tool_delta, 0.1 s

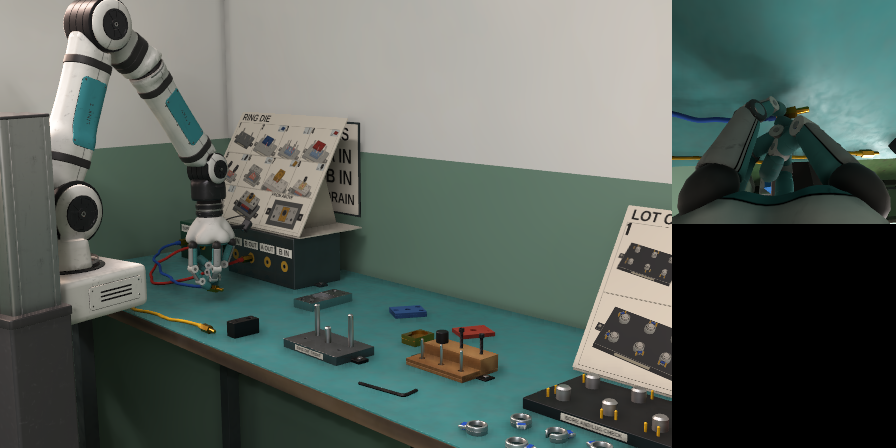R -278 490 2005, 1 100 -5, -22 -5 -97, 2, tips 0 -10 145, -22 7 85, -4 -1 131, -7 11 144, 14 6 110. Base. Camera 531, 0 18 98, 100 1 0

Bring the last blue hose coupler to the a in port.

R492489464500504475498t500512493i502500508m500499499r507487490l506501486 B500500500
